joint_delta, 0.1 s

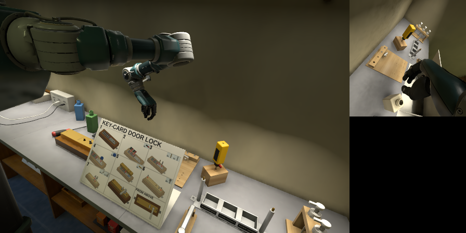R joints 95 46 -121 105 -98 99 -7, 448 -265 254, 0 2 -100, -39 -92 -2, 11, tips 15 34 124, 24 60 125, 6 60 125, -10 40 66, -21 39 59. Torso joints 904. Base. Camera -308 -490 637, 90 10 -42, 17 -98 11

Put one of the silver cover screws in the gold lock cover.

R514565466510405466377501t500500500i500500500m500500500r500500500l500500500 B500500500
